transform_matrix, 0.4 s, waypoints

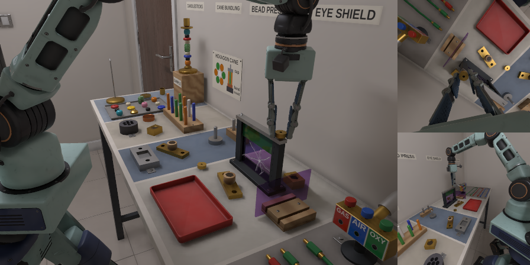R 599 46 178, 0 0 -100, -98 21 0, 26. Base. Camera 399 -592 461, 1 91 -41, 100 -2 -1
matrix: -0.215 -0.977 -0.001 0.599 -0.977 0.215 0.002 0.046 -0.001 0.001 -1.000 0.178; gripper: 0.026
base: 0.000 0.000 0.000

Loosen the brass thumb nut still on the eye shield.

matrix: 0.684 -0.730 -0.003 0.599 -0.730 -0.684 0.011 0.046 -0.010 -0.005 -1.000 0.179; gripper: 0.022
